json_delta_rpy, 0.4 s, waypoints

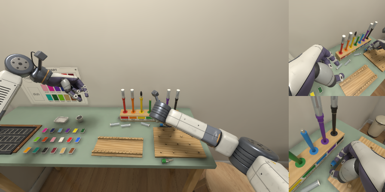R 641 -88 62, 41 32 -85, 36 -92 -17, 13, tips 16 27 124, 16 66 126, 6 43 74, -10 41 66, -21 40 59. L 585 279 262, -26 -56 -78, -95 31 8, 13, tips 15 -27 124, 15 -66 126, 6 -43 74, -10 -40 66, -21 -39 60. Base. Camera 139 1 557, 84 1 -55, 1 -100 0

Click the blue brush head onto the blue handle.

{"right": {"position": {"x": 0.0, "y": 0.0, "z": -2.0}, "rotation": {"roll": 0.1, "pitch": -0.3, "yaw": 0.2}, "grip": 0.13, "thumb": {"thumb_x": 0.7, "thumb_y": -0.6, "thumb_z": -0.1}, "index": {"index_x": 0.0, "index_y": 0.3, "index_z": -0.1}, "middle": {"middle_x": 0.0, "middle_y": 0.6, "middle_z": 0.3}, "ring": {"ring_x": -0.1, "ring_y": 0.4, "ring_z": -0.7}, "little": {"little_x": 0.2, "little_y": 0.0, "little_z": 0.1}}, "left": {"position": {"x": 0.3, "y": 0.8, "z": 0.0}, "thumb": {"thumb_x": -0.1, "thumb_y": 0.6, "thumb_z": 0.0}, "index": {"index_x": -0.1, "index_y": 0.3, "index_z": 0.0}, "middle": {"middle_x": -0.1, "middle_y": -0.1, "middle_z": 0.2}, "ring": {"ring_x": 0.0, "ring_y": 0.0, "ring_z": -0.1}, "little": {"little_x": 0.2, "little_y": 0.1, "little_z": 0.1}}, "base": {"forward": -0.8, "left": 0.0, "turn_left": 0.0}}
